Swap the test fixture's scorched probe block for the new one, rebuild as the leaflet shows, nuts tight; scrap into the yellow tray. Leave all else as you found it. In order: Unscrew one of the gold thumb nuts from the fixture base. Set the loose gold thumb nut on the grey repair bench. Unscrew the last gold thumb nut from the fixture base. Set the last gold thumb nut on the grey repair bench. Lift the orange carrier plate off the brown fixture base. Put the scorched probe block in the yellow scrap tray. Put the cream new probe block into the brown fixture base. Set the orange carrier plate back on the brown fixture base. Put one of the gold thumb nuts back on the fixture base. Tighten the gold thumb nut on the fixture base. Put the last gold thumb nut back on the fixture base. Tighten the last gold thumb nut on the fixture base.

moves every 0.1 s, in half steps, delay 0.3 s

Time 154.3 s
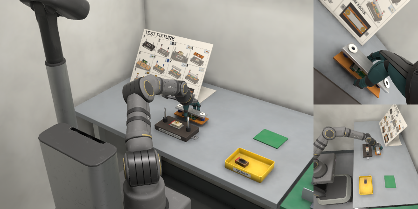C530 R526733622500600500565500576056t513505604i520573605m506574605e477655537

Rt501511500i500495500m500497499
Rt501520499i499491500m500493499
Rt501525497i499488499m500489498
hold
R502494500i499487499m499489498
R502492500
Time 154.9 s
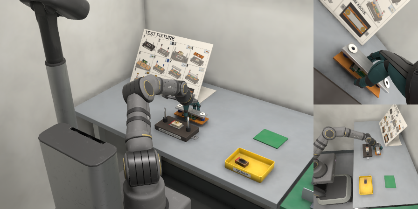C530 R526733622500600500565500576052t513507604i520571605m506571605e477655537

R502490500t502523496i499488499
hold
hold
hold
hold
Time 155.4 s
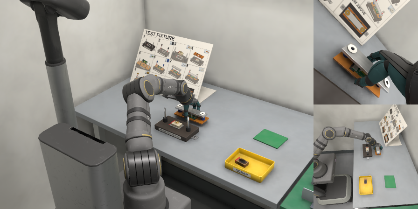C530 R526732622500600500565500576051t513508605i520571605m505571605e477655537

hold
hold
R502488498
R499476496
R499456494
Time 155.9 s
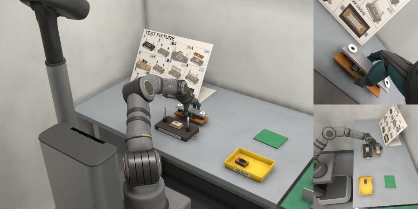C530 R526732622500600500565500576051t513508604i520571605m505571605e477655537

R494438491
R488418484500498502500
R483404477
R471402461
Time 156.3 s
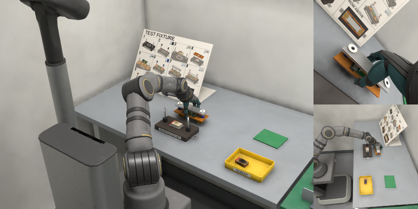C530 R526727622500600500565500576051t513508604i520571605m505571605e476652535

R458414448500498502500
R446438430500500502500
R440464423
R443486426
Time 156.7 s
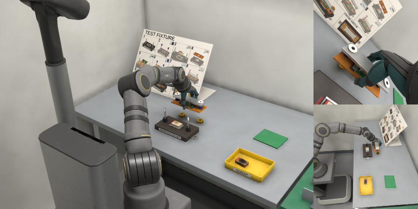C530 R523714618499600500564500577051t513508604i520571605m505571605e474646530

R452498437
R463506453
R474508467e480488476
R485512479e485496489
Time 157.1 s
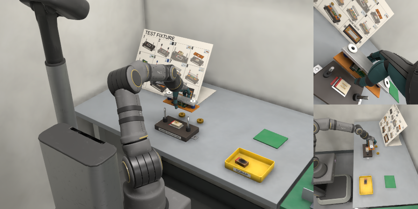C530 R513708607499600501564500577051t513508604i520571605m505571605e468635519

R494512489e489502498
R499512496
R502510500
R502506500t500523497
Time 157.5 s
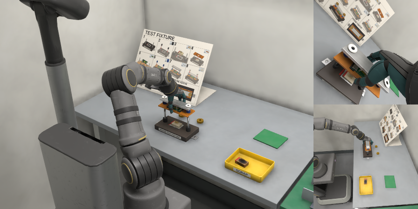C530 R509710601499600501564500577051t513508604i520571605m505571605e465633513

hold
hold
hold
R502502500
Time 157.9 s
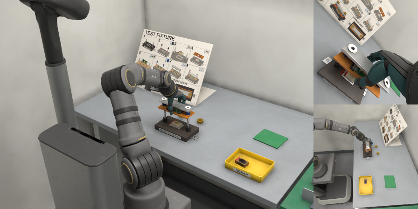C530 R509712601499600501564500577051t512508604i520571605m505571605e464633514

R502506500500502502500
R502508500
R502510498
R502508498
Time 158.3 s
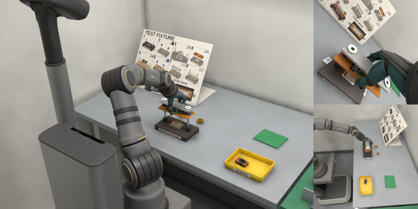C530 R509712601499600501564500577051t512508605i520571605m505571605e464633514

R502508500
R500504500
Rt502523497
hold
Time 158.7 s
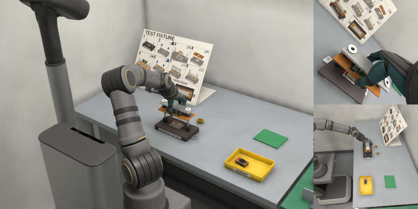C530 R509714601498600501565501576051t512508605i520571605m505571605e464634515

hold
R502504500
R502510500
R502516500500502500500
R502516500
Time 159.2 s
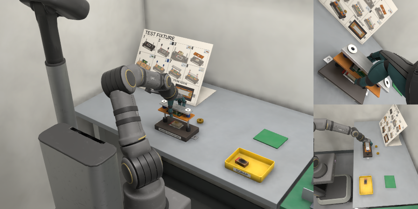C530 R509715601498600501565501576051t512508605i520571605m505571605e464634515

R502516500
R502514500
Rt503523496m500490499
R502504498
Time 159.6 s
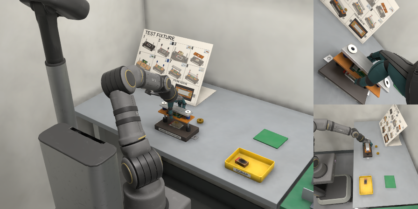C530 R509717601498600501565501576051t512508605i520571605m505571605e464635516

hold
hold
hold
R502502500498498498500
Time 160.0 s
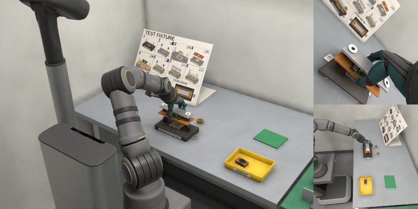C530 R509719601498600501565501576051t513508604i520571605m505571606e464635517

R502508500
R502514500
R502520498500498498500
R502520498
R502516498
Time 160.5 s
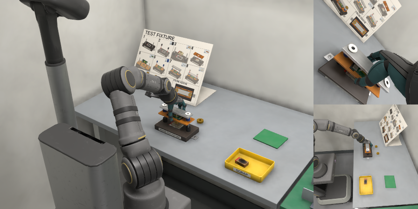C530 R509719601499600500565501576051t513508604i520571605m505571606e464636517

R502510500
R502504500
hold
hold
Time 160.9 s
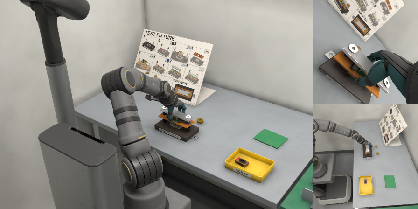C530 R509723601500600500564500577051t513508604i520571605m505571606e464637518

hold
R502502500500500498500
R502508500497498497500
R502512500
R502512498
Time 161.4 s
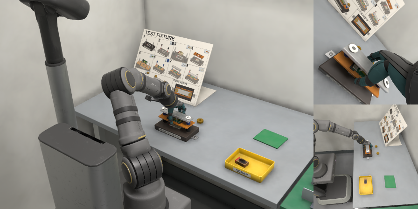C530 R509723601500600500564500577051t514508604i520571605m505571606e463637519

R502510498
R502506498
Rt500523497i499487499m500489498
R502500500
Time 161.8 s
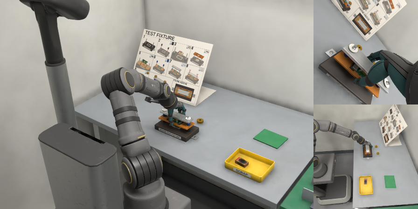C530 R509725601501600499564500577051t514508604i520571605m505571606e463638520

hold
hold
R502500500t500512499i499494500m500495499
Rt501500500i500501500m500500501
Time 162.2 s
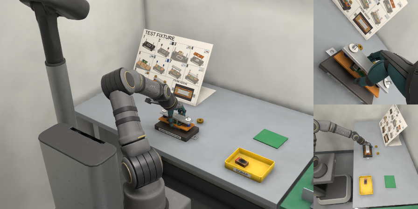C530 R509726601501600499564500577051t513508605i520571605m505571606e463638520

Rt500499500m500501500
Rt500499500i500502500m500502500
Rt500499500i500502500m500502500
Rt500498500i500503500m500503500
Rt500492500i500507500m500507500
Rt500494500i500505500m500505500
Rt500496500i500503500
hold
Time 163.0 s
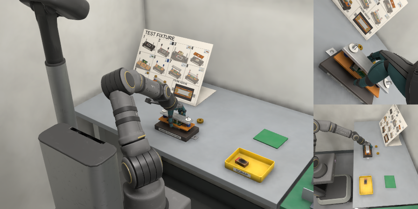C530 R509726601501600499564500577058t513504605i520575605m506575606e463638520

Rt500501500m500500499
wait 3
R502484498
R502468500
R502444510500498500500
R505430525500494500500t500502500i500498500m500497500
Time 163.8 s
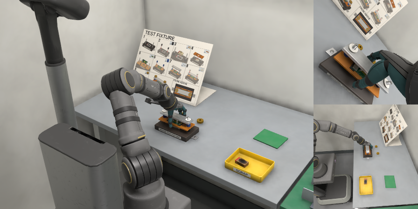C530 R509726601501600499564500577066t513500605i520579605m506579605e463638520

R508434547500482500500t500508500i500492500m500491500
R512450565500468502500t500511500i500489500m500488500
R514472573500458502500t499511500i500489500m500493500
R514486573502454502500t499503500i500496500m500495500
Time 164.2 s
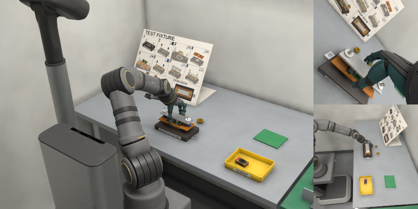C530 R509719602501600499563500578066t513500605i520578605m506578605e464636518

R515498570502452502500t500503500i500497500m500497500
R515506568502452502500m500498500
R518520564502452502500t501509499i500495499m500496499
R521530559503454503500t500500499i500499500m500499500
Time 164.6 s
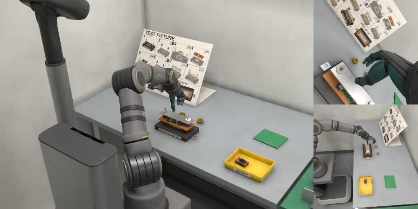C530 R511713614501600498544501590044t513511605i520567606m506568605e475638523

R522546546503456503500t499500500
R524558536503460503500t499497500
R519562522502470502500
R513556514
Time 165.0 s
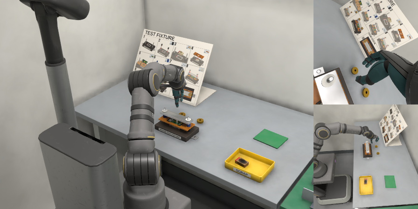C530 R513716623501600499522501597036t513516604i520564605m506564605e484643528

R508544507
R505534503
hold
R502510500
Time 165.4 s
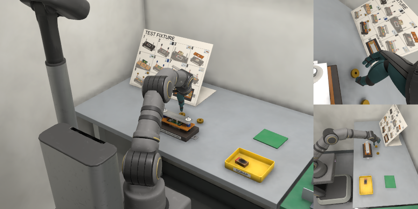C530 R516725628500600500504500600040t512513604i520565605m506565605e494652533

hold
hold
hold
R502508498t500503500i500498500m500498500
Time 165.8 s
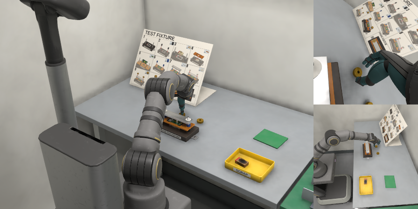C530 R516729629500600500504500600040t512513604i520565605m506565605e494653534

R502518498t501505500i500497500
R502526498t500502500i500498500
R500528500t500505500i500497500m500498500
R500522500t500499500i500500499m500500501
R500518500t500499500i500501500m500500501
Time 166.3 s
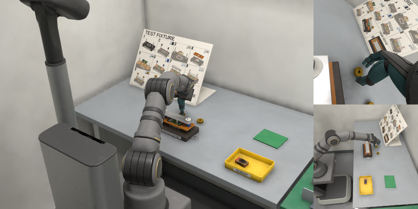C530 R516730629500600500504500600037t513514604i520564606m506564605e494653534

Ri500501500m500501500
R502506498
hold
Rt500503500i500497500m500497500
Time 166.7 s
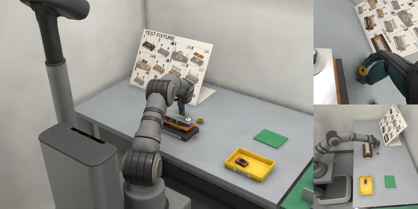C530 R516735629500600500504500600035t513516604i520563605m506563606e495655535

R502498500t500505500i500495500m500495500
Ri500495500m500495500
Rt500504500i500495500m500495500
Rt500504500i500495500m500495500
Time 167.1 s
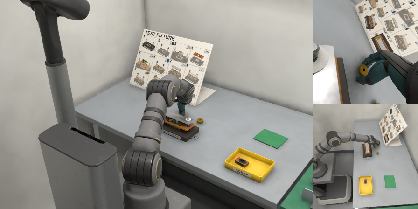C530 R516735629500600500504500600035t513515604i520563605m506563605e495655535

Rt500504500i500499500m500495500
Rt500501500i500499500m500499500
Rt501508498i499496498m500497498
Rt501515496i499492498m499494497
Rt501516496i499491498m499492497
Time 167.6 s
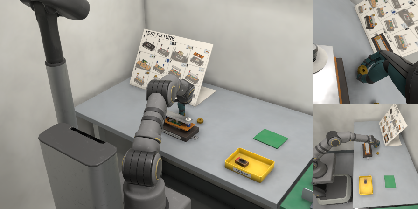C530 R516735629500600500504500600024t513520605i520557606m506556606e495656535

Rt501516495i499491498
Rm500492497
Rt501516495i499491497
Rt501517495
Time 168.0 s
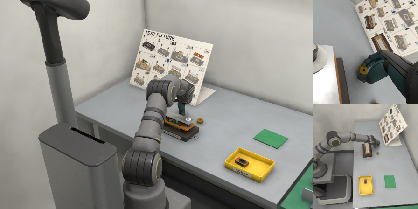C530 R516735629500600500504500600022t513522604i520556605m505556605e495656535

Ri499490497m500492497
hold
Rt502518495m500491497
R500490498
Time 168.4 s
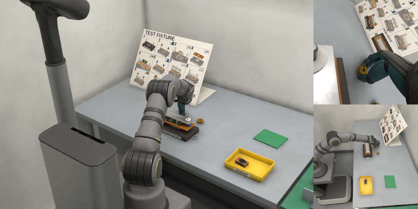C530 R516735629500600500504500600022t513522604i521556605m505556605e495656535

R500476498
R497452495
R494426491
R488402484
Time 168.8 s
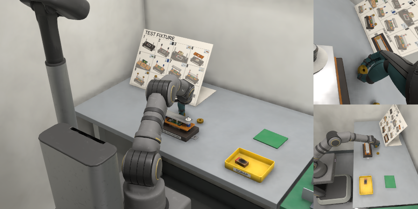C530 R516735629500600500504500600021t513522604i521556605m505555605e495656535

R483384477
R467384462e463430451
R448396448e454422438
R433424435e452426430
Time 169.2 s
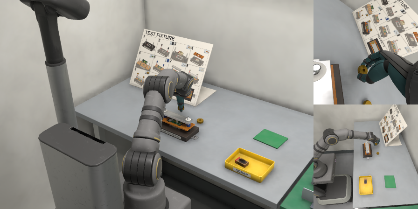C530 R515723627500600500504500600021t513522604i521556605m505555605e493650532

R426458430e457434432
R433488437e465452442
R444506449
R461516463
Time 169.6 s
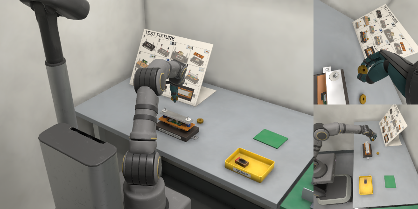C530 R505707618500600501504499600021t513522604i521556605m505555605e485636520

R477520478
R489520488
R497512495
hold
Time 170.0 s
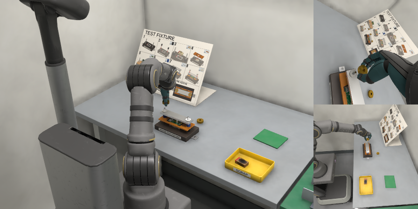C530 R498709611500600500504500600021t513522604i521556605m505555605e482632515

hold
hold
R502500500
R502502500
R502506500
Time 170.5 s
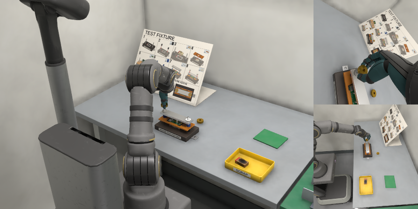C530 R497711611500600500504500600021t513522604i521556605m505555605e482632515

R502508500
R502512500
R502512500
R500512500
R500512498
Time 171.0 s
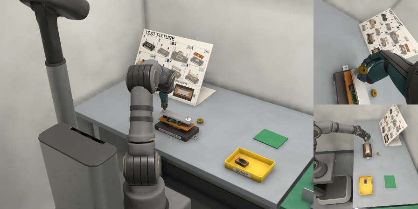C530 R497712611500600500504500600021t513522604i521556605m505555605e482632515

R500510498
hold
Rt503518494i497489497
R502498498
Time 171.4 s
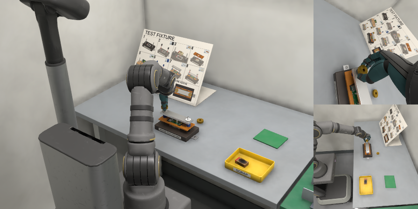C530 R497714611500600500504500600021t513522604i521556605m505556605e482633516

hold
hold
hold
hold
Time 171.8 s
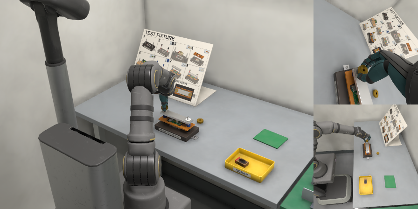C530 R497714611500600500504500600021t513522604i520557605m505556605e483633516

hold
R499500496498534500500
R499500496498568502500
R499500496498598500500t501517495
R500498498500604500500t501513497i499491498m500493498
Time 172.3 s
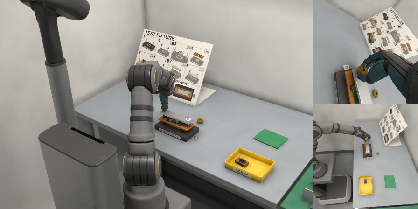C530 R497714611500600500506500600021t514523604i520557605m505556605e482633516

R500496498502580498500t500504499i500497499m500497499
R500496498503548497500t500499500i500501500m500501500
Rt500499500m500501500
Rt501498500i499501500m500501500
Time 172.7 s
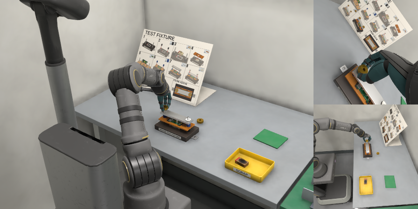C530 R497714611499600499550502587022t513523604i520557606m505556605e468635518

Rt501498500i499502500m500502500
Rt500494500i499505500m500506500
Rt500489500i500511499m500512499
Rt499489500i500511499
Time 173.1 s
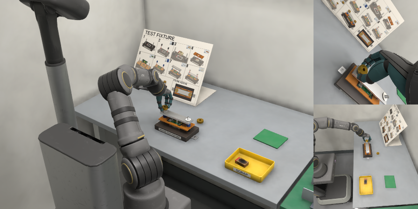C530 R497714611500600500561500579026t513521604i520560606m505559606e461638519

Ri500507500
Ri500502500m500502500
hold
R504500501
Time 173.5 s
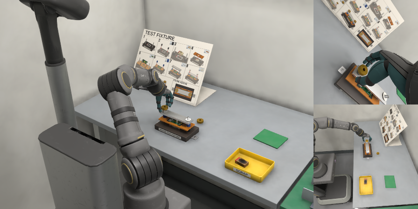C530 R497714611500600500561500579048t513510604i520571605m505570605e461638519

R510500510
R517500523
R515500534
R508500537500498500500
R504500538500496500500
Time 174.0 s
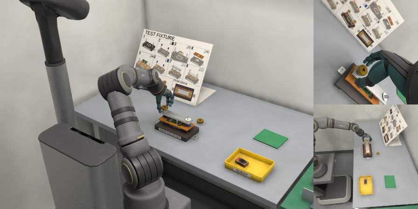C530 R497714611500600500561500579050t513508604i520571605m505571605e461638519

R506500536
R517500531500496500500t501506501
R526500525t500508500
R534500513502496500500t498510500
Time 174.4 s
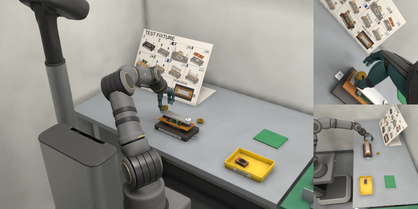C530 R498714616500600500561500579055t512503604i520571605m505571605e462641523

R537500502502496500500t495511500
R534500489
R530502477500496500500t489506500
R518502468500494500500t488501500
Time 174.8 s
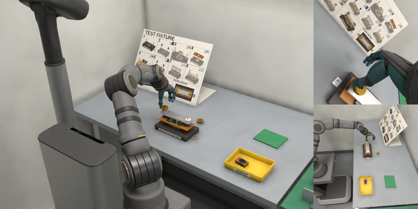C530 R501714621500600500559500581052t520506604i520571605m505571605e466644527

R505502466t490496500
R489502468500494500500t493493500
R478500476t497491500
R472500486498496500500t501491500
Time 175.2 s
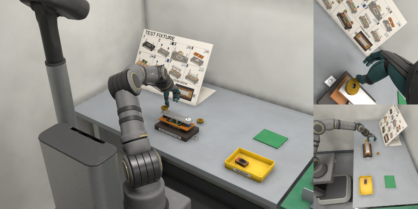C530 R505714618500600500558500582040t512518604i520571605m505571605e468641524

R471498496t503492500
R471500508500496500500t506493500
R474498520t508495501
R484500528500496500500t510498501
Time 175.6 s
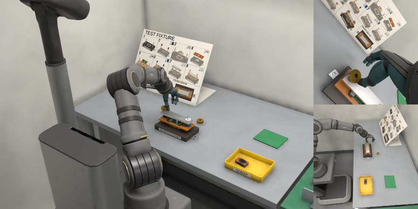C530 R503714615500600500556500583047t505512604i520571605m505571605e466639522

R495498532t510502501
R511500530500498500500t509507501
R522500526500498500500t506509501
R530500516502496500500t502511500
